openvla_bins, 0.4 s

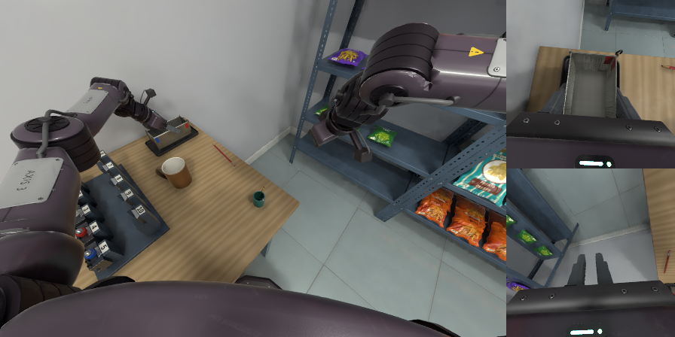R 202 -84 499, 6 15 99, -90 44 -1, 16. L -368 -189 773, 42 16 89, 72 53 -44, 70. Base. Head 7 51. Camera 540, 0 -63 -78

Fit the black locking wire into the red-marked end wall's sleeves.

128 128 128 128 128 128 37 128 130 130 128 128 128 138 128 128 128 128 128
